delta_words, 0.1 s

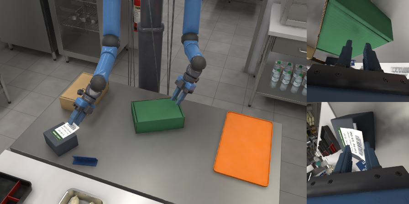R -352 1015 1001, -52 69 -51, 49 73 48, 30. L 146 985 1146, -44 85 -28, 59 3 -81, 28. Base. Camera 1111, 2 66 75, 100 -3 0

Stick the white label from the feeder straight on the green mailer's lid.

R left 1 near 2 tipaway 0 close 2 L right 0 B500500500
